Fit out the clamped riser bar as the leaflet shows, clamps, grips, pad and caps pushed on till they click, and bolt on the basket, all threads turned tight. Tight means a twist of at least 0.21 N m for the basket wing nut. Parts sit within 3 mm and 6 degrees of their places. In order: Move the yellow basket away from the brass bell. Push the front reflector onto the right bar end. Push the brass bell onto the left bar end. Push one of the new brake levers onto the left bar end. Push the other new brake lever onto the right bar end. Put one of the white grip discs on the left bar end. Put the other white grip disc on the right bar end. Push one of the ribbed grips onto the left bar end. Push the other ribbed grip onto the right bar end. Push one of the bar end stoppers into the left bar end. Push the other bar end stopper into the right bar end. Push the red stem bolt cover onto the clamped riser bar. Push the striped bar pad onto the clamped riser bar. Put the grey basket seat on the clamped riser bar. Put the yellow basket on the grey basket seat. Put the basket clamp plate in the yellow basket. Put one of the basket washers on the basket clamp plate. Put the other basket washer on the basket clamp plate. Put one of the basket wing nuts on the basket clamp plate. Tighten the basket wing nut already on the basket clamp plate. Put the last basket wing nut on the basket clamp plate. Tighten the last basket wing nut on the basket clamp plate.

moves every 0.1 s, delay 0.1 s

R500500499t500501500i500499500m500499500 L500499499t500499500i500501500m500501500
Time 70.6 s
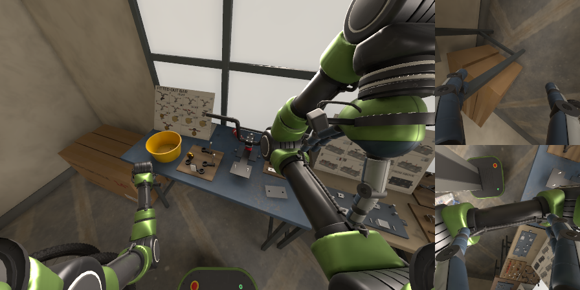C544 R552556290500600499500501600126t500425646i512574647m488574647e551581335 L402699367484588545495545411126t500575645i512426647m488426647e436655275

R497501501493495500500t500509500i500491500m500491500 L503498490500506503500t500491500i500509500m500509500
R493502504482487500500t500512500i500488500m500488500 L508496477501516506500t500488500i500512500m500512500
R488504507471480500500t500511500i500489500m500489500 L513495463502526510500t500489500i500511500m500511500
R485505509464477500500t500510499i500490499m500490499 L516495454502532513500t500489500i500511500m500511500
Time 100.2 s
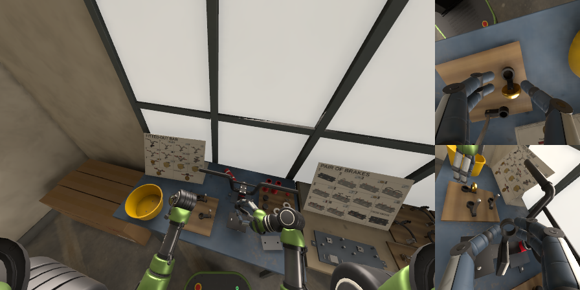C544 R528673324440543567545448573022t500481645i512519646m488521647e550657217 L453699329500600500418500557044t500531646i512470647m488470647e444661238

R536493503473531526500
R538492502473530527500
R539492502473529528500
R541492501473527529500
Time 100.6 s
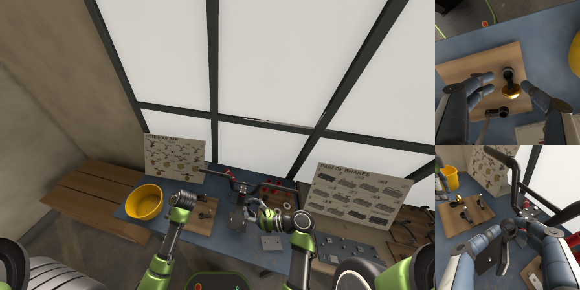C544 R539671326451549572577484562022t500481645i512519646m488521647e545657219 L453699329500600500418500557044t500531646i512470647m488470647e444661238

R542491501472526530500
R544490500472525531500
R546489499472523532500
R548489498472522533500
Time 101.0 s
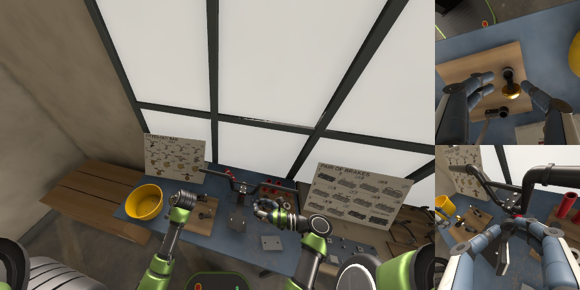C544 R552669326455555570589526537022t500481645i512519646m488521647e543658225 L453699329500600500418500557044t500531646i512470647m488470647e444661238

R547489497474519532500
R535491497481513524500
R521494497489508515500
hold
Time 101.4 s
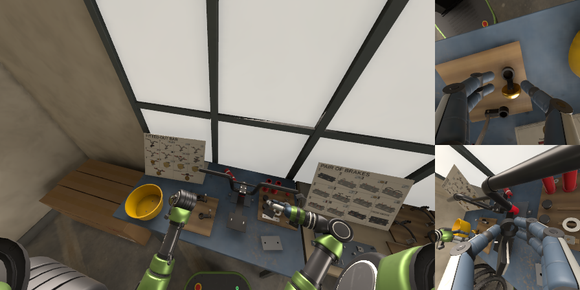C544 R565666326450558564580560507022t500481645i512519646m488521647e546660233 L453699329500600500418500557044t500531646i512470647m488470647e444661238

Rt500514495m500486495
hold
hold
hold
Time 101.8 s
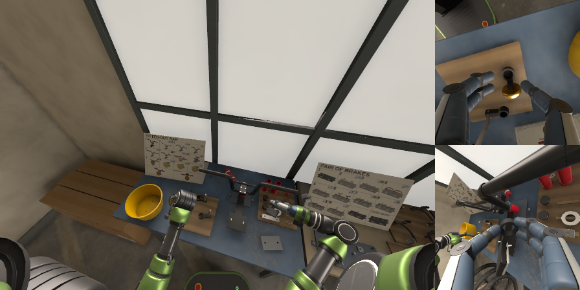C544 R568665326449558563576565502022t500481645i512519646m488521647e546660234 L453699329500600500418500557044t500531646i512470647m488470647e444661238

hold
R516495497492504510500
R532491495484507522500
R547488494477510532500
R552487493474510537500
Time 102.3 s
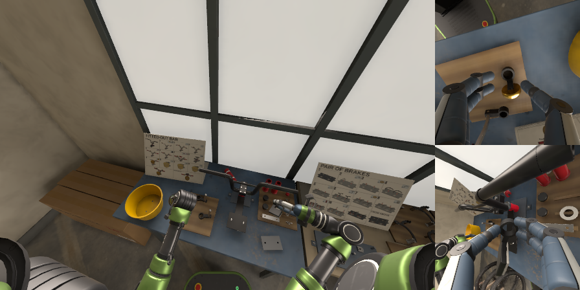C544 R573664325445557560568573492022t500481645i512519646m488521647e548660236 L453699329500600500418500557044t500531646i512470647m488470647e444661238

R552486493473509538500
R550486494473507539500
R546487497473505539500
R542489500472503540500
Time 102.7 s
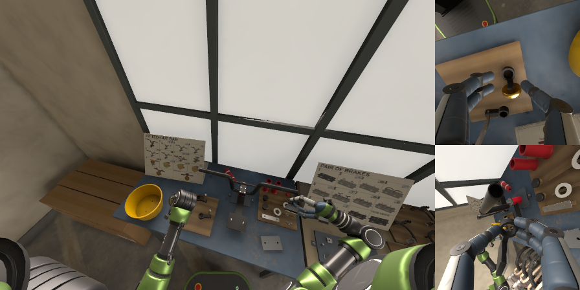C544 R588660323428547551533588465022t500481645i512519646m488521647e558661244 L453699329500600500418500557044t500531646i512470647m488470647e443661238

R537491506472502539500
R532494511471500539500
R524498517470498537500
R517501521469496536500
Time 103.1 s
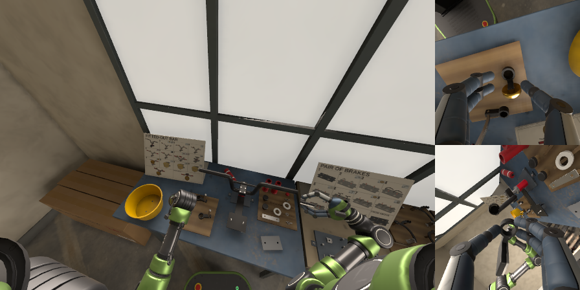C544 R599658325413527541496579439022t500481645i512519646m488521647e570659250 L453699329500600500418500557044t500531646i512470647m488470647e443661238

R510504526468494535500
R505506527469493532500
R501505521477494523500
hold
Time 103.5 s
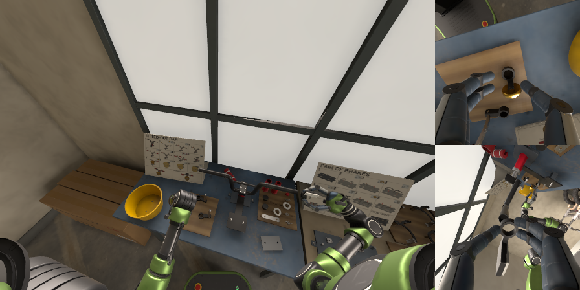C544 R602658332404505529477550416022t500481645i512519646m488521647e578657256 L453699329500600500418500557044t500531646i512470647m488470647e443661238

R499500505494499505500
hold
R499499499
hold
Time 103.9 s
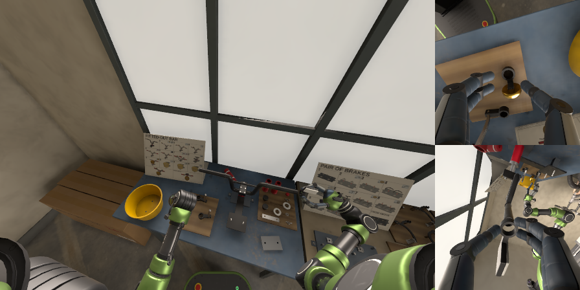C544 R602659334404500527475541412022t500481645i512519646m488521647e580656258 L453699329500600500418500557044t500531646i512470647m488470647e443661238

hold
hold
L498500500
R498499499
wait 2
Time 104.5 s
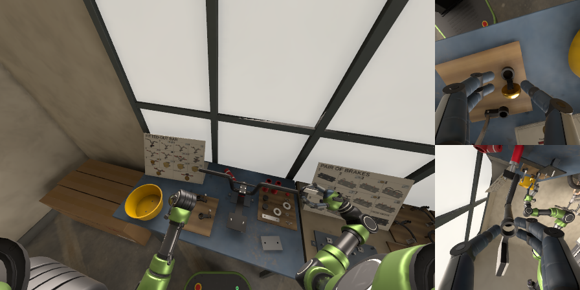C544 R602659334404500527475541412022t500481645i512519646m488521647e579657258 L453699329500600500418500557044t500531646i512470647m488470647e443661238

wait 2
R496500500499498501500
R494500501497496501500
R492500502
R492500502
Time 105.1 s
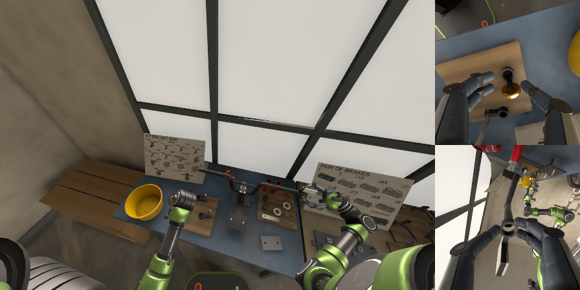C544 R601659334403500526476540411022t500481645i512519646m488521647e579656258 L453699329500600500418500557044t500531646i512470647m488470647e443661238

R491499502
R491499501
R490499501
R489499501
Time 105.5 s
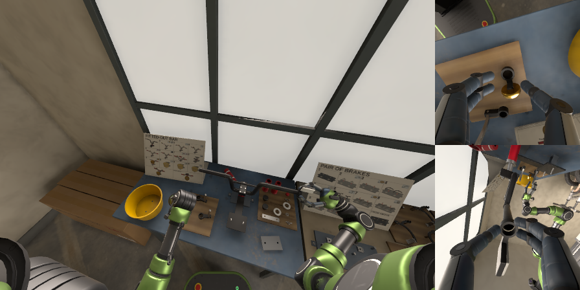C544 R599659335403500523478538410022t500481645i512519646m488521647e579657258 L453699329500600500418500557044t500531646i512470647m488470647e443661238

R491499501
hold
hold
hold
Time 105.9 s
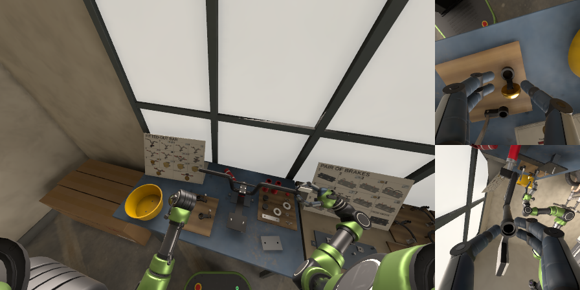C544 R597659336403500524478538410022t500481645i512519646m488521647e577657257 L453699329500600500418500557044t500531646i512470647m488470647e443661238

hold
R494499500
R490499501
R487499502
R487499502
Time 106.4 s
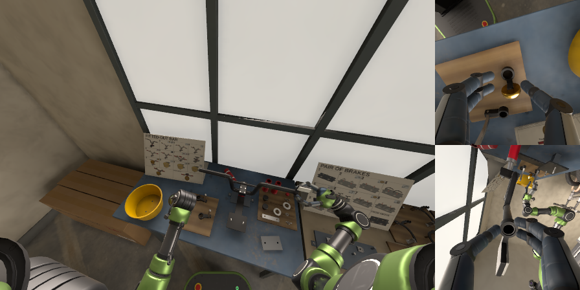C544 R595659336403500524478538410022t500481645i512519646m488521647e576657257 L453699329500600500418500557044t500531646i512470647m488470647e443661238

Rt500513496i500487495m500485494
R494499500
hold
hold
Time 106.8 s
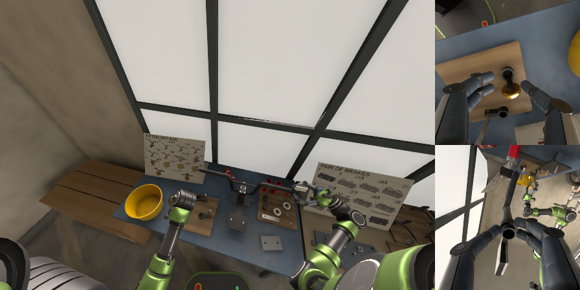C544 R593659337403500524478538410023t500480645i512519646m488520646e574658256 L453699329500600500418500557044t500531646i512470647m488470647e443661238

hold
R492499501501498504500t500513496i500490497m500488496
R486500503502496509500t500511497i500492498m500490497
R480501505503494513500t500509497i500493498m500492497
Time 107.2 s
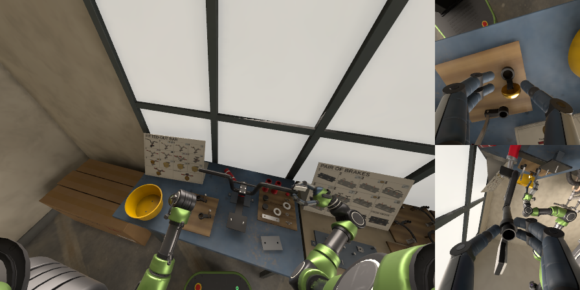C544 R592659337403498523478538410023t500479646i512518646m488520646e574658256 L453699329500600500418500557044t500531646i512470647m488470647e443661238

R478501505504493516500t500508497i500494498
R477502506504493518500t500507498i500495499m500493498
R477502505505493519500m500494498
R477501506504492519500t500507498i500496499
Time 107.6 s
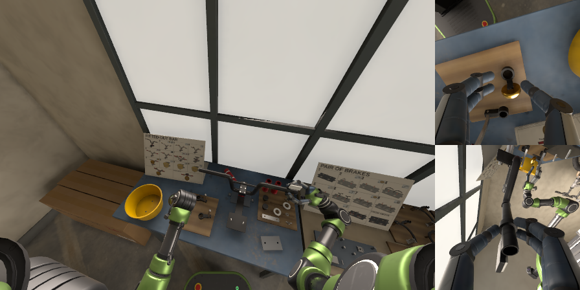C544 R586660339403481516478538410024t500479646i512519646m488520646e573658258 L453699329500600500418500557044t500531646i512470647m488470647e443661238

R477501506505492518500t500506498
R475501506504493516500m500495498
R474501506503494513500
R479500504502496509500
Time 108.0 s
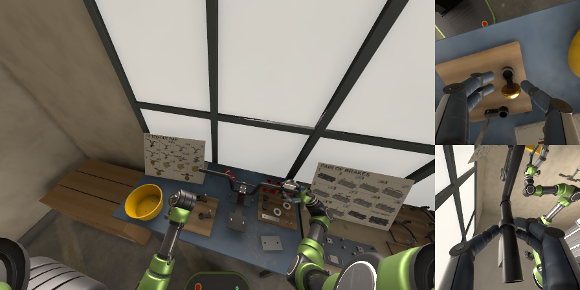C544 R579660341407463507478538410024t500479646i512519646m488520646e573657261 L453699329500600500418500557044t500531646i512470647m488470647e443661238

R487499502501498505500m500496499
hold
R497499499m500498500
hold
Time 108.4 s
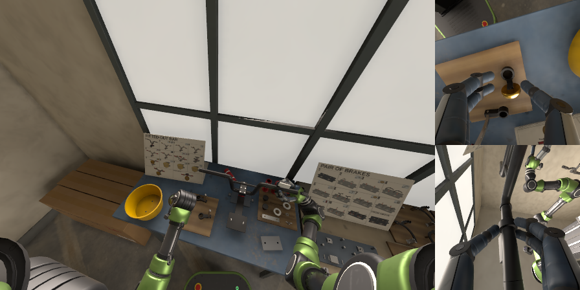C544 R575660342410457504478538410023t500479645i512519646m488518645e571657262 L453699329500600500418500557044t500531646i512470647m488470647e443661237

Rt500505499
R497499499t500509498i500493498m500495499
R492498500500501498500t500520493i500485495m500487496
R486498502499502496500t500531484i500476490m500479491
R481498503499502494500t500535480i500472487m500477489
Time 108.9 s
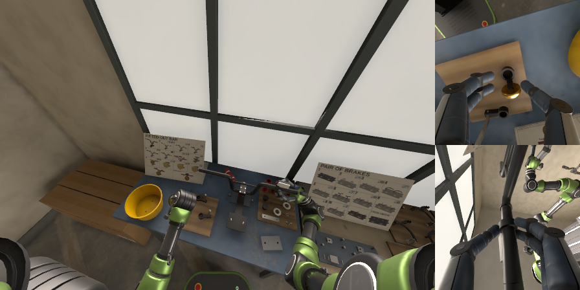C544 R575660342409458504478538410020t500480645i512519646m488516645e571657262 L453699329500600500418500557044t500531646i512470647m488470647e443661237

R478498503499502494500
R479498503499502495500i500473488m500476490
hold
R487499500
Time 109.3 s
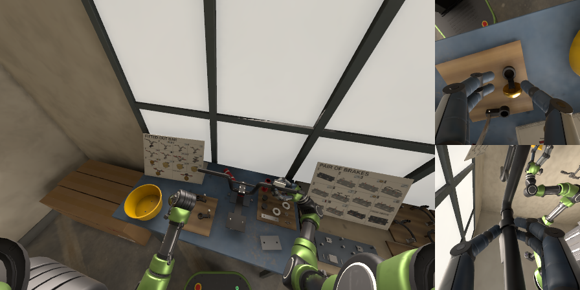C544 R570660344408462506479538410019t500482644i512519646m488517644e568658260 L452699329500600500418500557044t500531646i512470647m488470647e442661238

hold
L499499499
hold
R491499500
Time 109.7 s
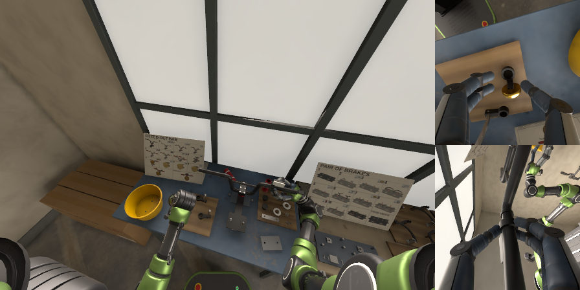C544 R570660343407463506479538410020t500481644i512519646m488517644e568658259 L452699329500600500418500557044t500531646i512470647m488470647e442661238

R486499502499501500500
R479499504498500501500
R474499505
R470499506
R475499504
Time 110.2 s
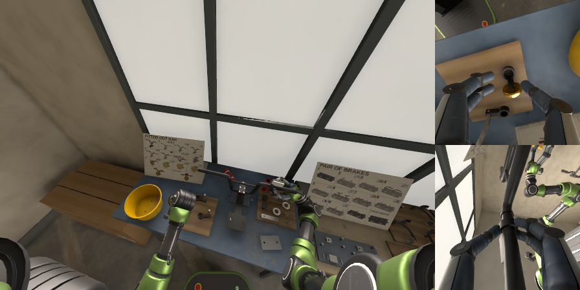C544 R567660345408461506479536409019t500482644i512519646m488517644e566658260 L452699330500600501418499557044t500531646i512470647m488470647e442661238

hold
hold
hold
hold
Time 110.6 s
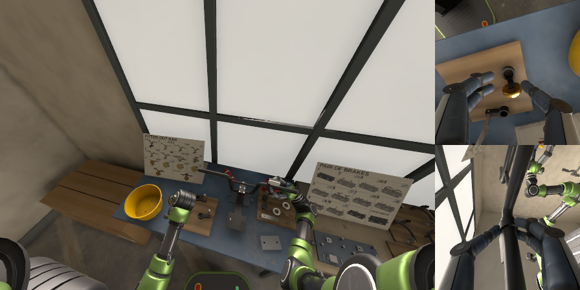C544 R564660345408461505479536409020t500482644i512519646m488517644e565659259 L452699330500600500418499557044t500531646i512470647m488470647e442661238

R491499500
R495499499
R500499498
R503499497
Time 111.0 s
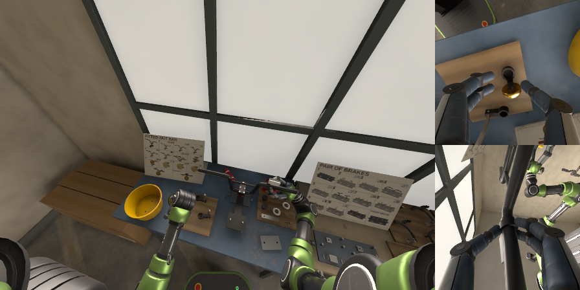C544 R565660345408461505480536409019t500482644i512519646m488517644e566659259 L452699330500600500418500557044t500531646i512470647m488470647e442661238

hold
hold
R501499498
hold
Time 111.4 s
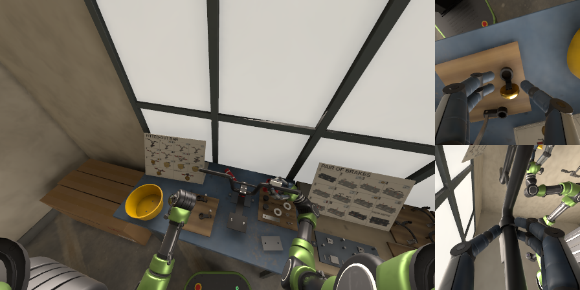C544 R567660344408462506479536409019t500482644i512519646m488517645e568659259 L453699329500600500418500557044t500531646i512470647m488470647e444661237

hold
hold
Rt500518492i500485495m500487495
Rt500501500i500499500m500499500
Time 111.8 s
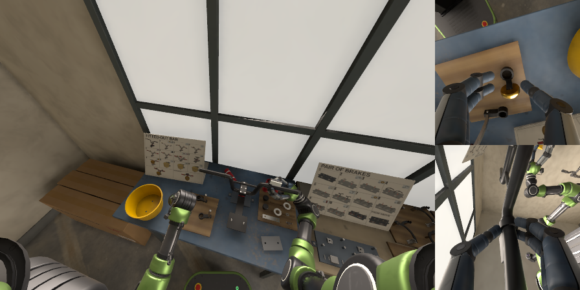C544 R567660344408462506479536409019t500482644i512520646m488517645e568659259 L453699329500600500418500557044t500531646i512470647m488470647e444661237

Rt500499500i500501500m500502500
Rt500498500i500503500m500503500
R501499498t500498499i500503499m500504500
hold
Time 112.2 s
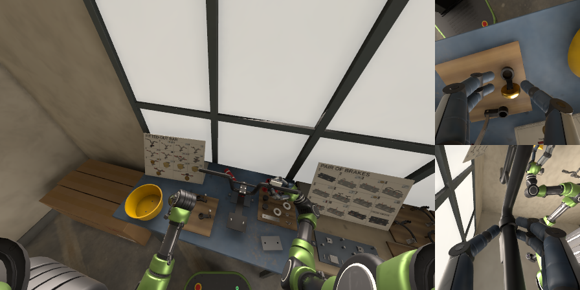C544 R567660344408462506479536409025t500479645i512522646m488519645e567659259 L453699329500600500418500557044t500531646i512470647m488470647e443661238

Rt500499500i500502500
Rt500499500i500501500
hold
R501499499t500499500m500501500
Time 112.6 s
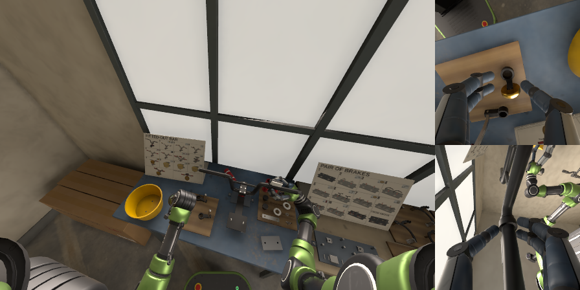C544 R568660344408462507479536409028t500477645i512524646m488521645e567659259 L453699329500600500418500557044t500531646i512470647m488470647e444661238

Rt500498501i500500501m500503501
Rt500498501i500501501
Rt500498501
Rm500502501
Rt500499500
hold
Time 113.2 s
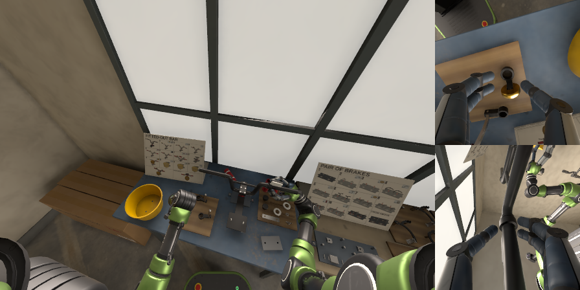C544 R568660344408462507478536409034t500474645i512525647m488525647e568659259 L453699329500600500418500557044t500531646i512470647m488470647e444661238

hold
Rt500505500i500495500m500495500
hold
Rt500505500i500495500m500495500
Rt500505500i500499500m500495500
Rt500500499m500495500
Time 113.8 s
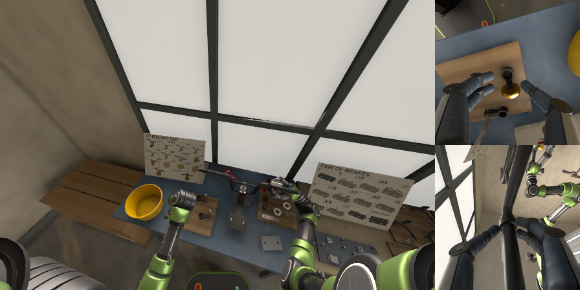C544 R568660344408462507479536409025t500479646i512522647m488520647e568659259 L453699329500600500418500557044t500531646i512470647m488470647e444661238

Rt500499500m500495500
Rm500495500
Rt500506498i500494498m500496498
Rt500519492i500484494m500486494
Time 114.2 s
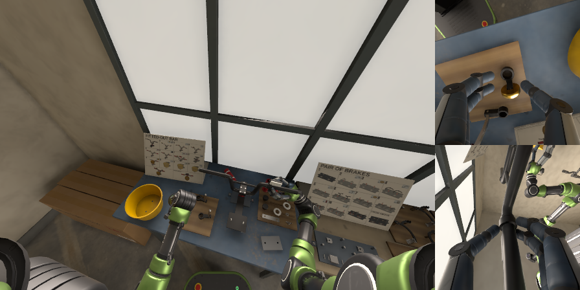C544 R568660344408462507479536409024t500478646i512522647m488516647e568659259 L453699329500600500418500557044t500531646i512470647m488470647e444661238

Rt500526488i500478492m500481491
R500500499
Rt500522490m500481491
hold
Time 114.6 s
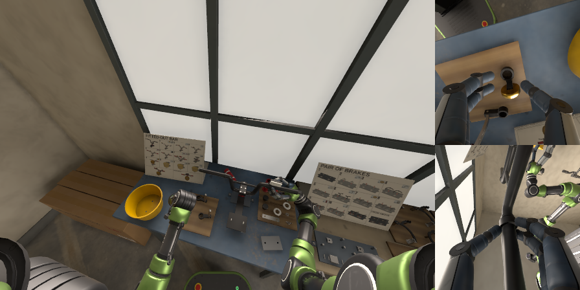C544 R568660344408462507478536409019t500482644i512520646m488515646e568659259 L453699329500600500418500557044t500531646i512470647m488470647e444661238

Rt500525488i500477491m500478490
Rt500528486i500475489m500475488
Rt500531483i500472487m500473486
hold
R498499500t500527485i500474489
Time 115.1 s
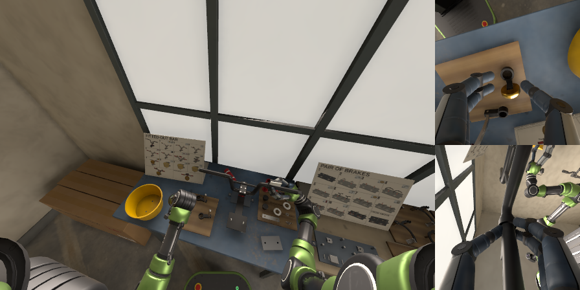C544 R568660344408462507478536409013t500486642i512518645m488514646e568659259 L453699329500600500418500557044t500531646i512470647m488470647e444661238

R494499501
R490499502
R487499503
R485499503
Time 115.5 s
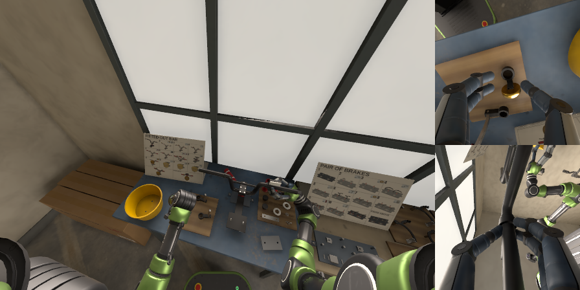C544 R567660344408461507478536409013t500486642i512518645m488514646e567659259 L452699330500600500418500557044t500531646i512470647m488470647e443661238

hold
hold
hold
R492499501
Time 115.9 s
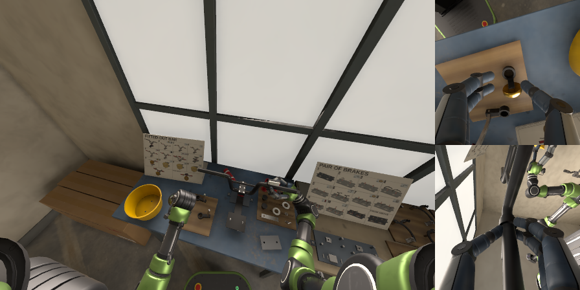C544 R566660345408461507478536409013t500487642i512518646m488515646e565659259 L452699330500600501418500557044t500531646i512470647m488470647e442661239

R497499499
R497499499
hold
R496499500
